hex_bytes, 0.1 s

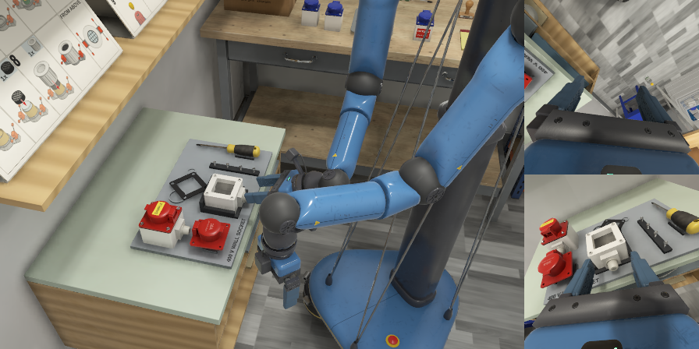R -23 942 918, -85 41 32, 40 12 91, 66. L 26 901 601, 0 100 0, 46 0 -89, 94. Base. Camera 1025, -1 69 72, 100 1 0

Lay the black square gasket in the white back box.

84F7ED80B7CD72B84F4BC800800800800800800000800800800
